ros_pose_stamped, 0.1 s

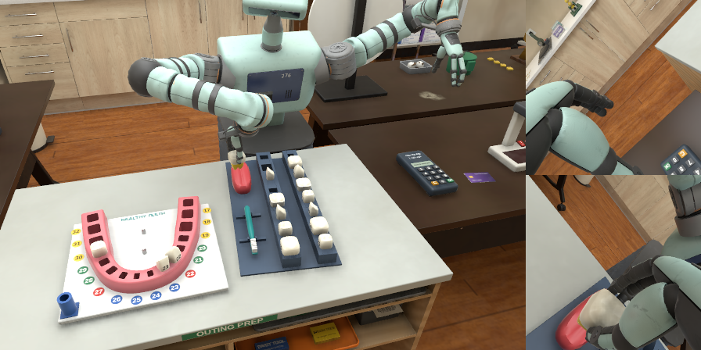R 437 -194 139, 0 0 -100, -99 -13 0, 34, tips 13 16 104, 18 63 105, 3 63 105. L 417 415 292, 0 0 -100, -100 0 0, 81, tips 13 10 103, 18 -89 104, 3 -90 105. Base. Camera 1347 -363 733, -79 21 -58, 26 97 0
right_pose: {position: {x: 0.4370, y: -0.1936, z: 0.1386}, orientation: {x: 0.752, y: -0.659, z: 0.002, w: 0.001}}
right_gripper: {position: 0.0342}
right_thumb: {thumb_x: 0.0131, thumb_y: 0.0161, thumb_z: 0.1043}
right_index: {index_x: 0.0180, index_y: 0.0626, index_z: 0.1049}
right_middle: {middle_x: 0.0030, middle_y: 0.0632, middle_z: 0.1050}
left_pose: {position: {x: 0.4171, y: 0.4148, z: 0.2925}, orientation: {x: 0.707, y: -0.707, z: 0.000, w: 0.001}}
left_gripper: {position: 0.0806}
left_thumb: {thumb_x: 0.0127, thumb_y: 0.0103, thumb_z: 0.1033}
left_index: {index_x: 0.0178, index_y: -0.0890, index_z: 0.1043}
left_middle: {middle_x: 0.0035, middle_y: -0.0895, middle_z: 0.1052}
base: {forward: 0.0000, left: 0.0000, turn_left: 0.000}

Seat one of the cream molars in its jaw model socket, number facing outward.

right_pose: {position: {x: 0.4536, y: -0.2200, z: 0.1384}, orientation: {x: 0.633, y: -0.774, z: 0.006, w: 0.002}}
right_gripper: {position: 0.0196}
right_thumb: {thumb_x: 0.0149, thumb_y: 0.0367, thumb_z: 0.0991}
right_index: {index_x: 0.0172, index_y: 0.0497, index_z: 0.1019}
right_middle: {middle_x: 0.0033, middle_y: 0.0562, middle_z: 0.1032}
left_pose: {position: {x: 0.4169, y: 0.4146, z: 0.2926}, orientation: {x: 0.707, y: -0.707, z: -0.001, w: 0.001}}
